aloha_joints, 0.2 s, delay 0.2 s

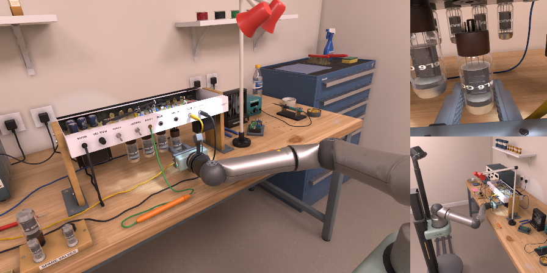R joints 36 106 84 101 162 66 -88, 757 130 879, 100 0 0, 0 -100 0, 36. Torso joints 464. Base. Camera 10 489 1291, 76 -50 -42, -57 -82 -6
[0.631, 1.856, 1.472, 1.767, 2.829, 1.154, -1.532, 0.32, 0.464, 0.000, 0.000, 0.000]

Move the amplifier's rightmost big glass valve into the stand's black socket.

[0.670, 1.858, 1.445, 1.874, 2.821, 1.224, -1.541, 0.23, 0.464, 0.000, 0.000, 0.000]
